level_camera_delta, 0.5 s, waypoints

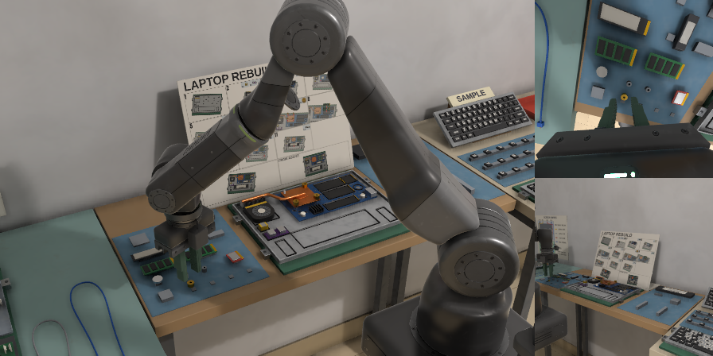R -156 792 951, 1 100 0, 65 -1 76, 25. Base. Camera 835, 0 52 85, 100 1 0

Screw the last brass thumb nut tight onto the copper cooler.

R501527501499500501500 B500500500
